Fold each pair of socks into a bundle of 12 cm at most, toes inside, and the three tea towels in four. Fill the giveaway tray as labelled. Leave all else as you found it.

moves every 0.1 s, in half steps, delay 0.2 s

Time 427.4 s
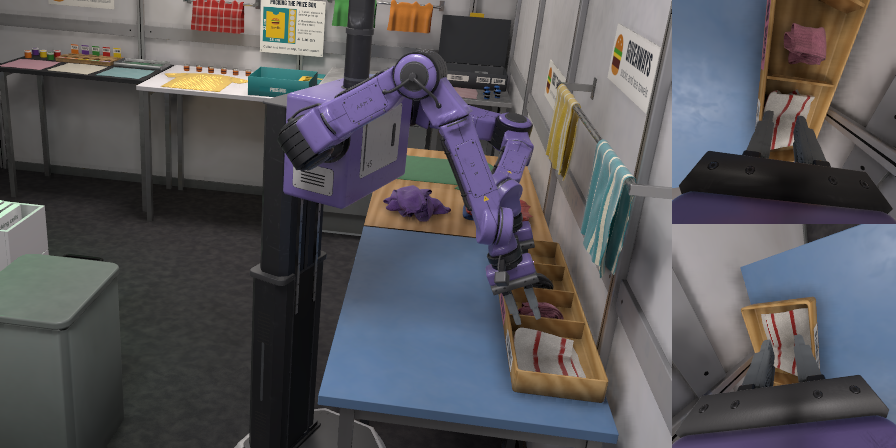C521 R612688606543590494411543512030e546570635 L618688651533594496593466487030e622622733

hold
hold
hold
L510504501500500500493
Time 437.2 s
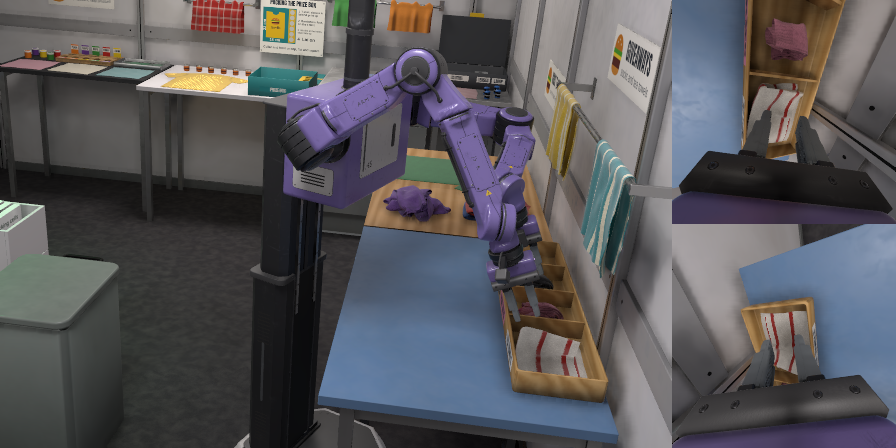C521 R611687605541591494410542513030e547570637 L623684650541591494590459487036e622619733

R498466489500500496500 L490466495500500496500
R496442481499500494500 L485444490499500494500
R495426477499498494500e480476510 L480428486500500493500e494458483
R493416474499498491500e464460517 L481418484499500491500e491454482
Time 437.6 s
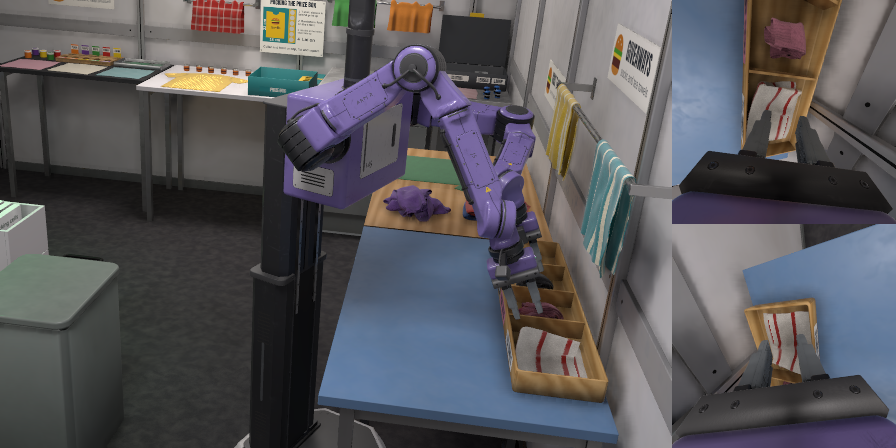C521 R611682603543590494411544513036e544567637 L622680649542590494589457487036e622616732

R495412473499500491500e461460517 L482414483499498491500e490452480
R496412474499500491500e462462518 L485412483498498489500e489450481
R497412476498500492500e464466522 L486412485498500489500e487448482
R498412478498500492500e465470523 L490412487498500489500e485448486
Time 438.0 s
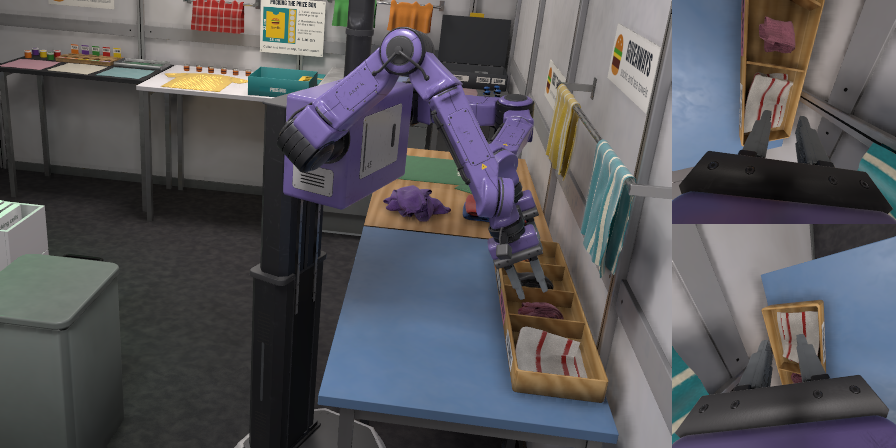C521 R610667599548587494413548512036e538560641 L619665646547588493587452488036e620608729

R500410481498500492500e466472525 L492412486499500491500e483448487
R500410481499500491500 L494412487499500491500e484452489
R501410483 L497412488
R501412483500500496500 L500412488500500496500
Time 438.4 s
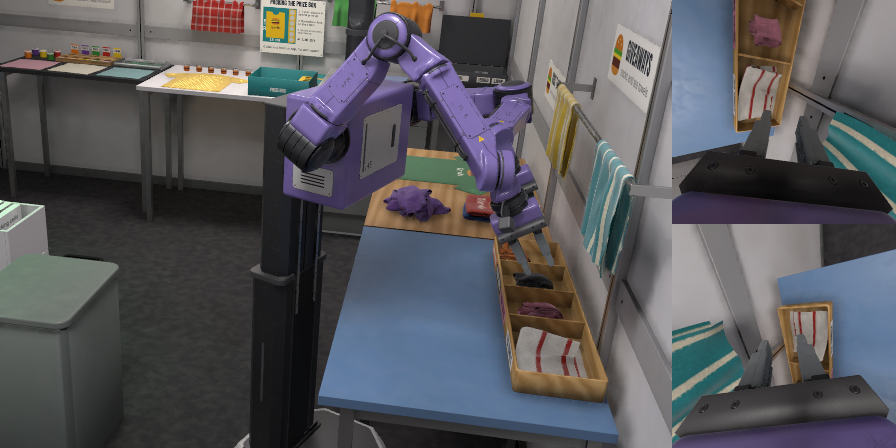C521 R610650595553585493416553512036e531554645 L617649644553585493584447488036e617599727

R504410484 L503412489e482456494
R505410485499500498500 L505412490e482460494
R506410487 L505412490e481464493
R508412486 L507412489499500498500e478458495
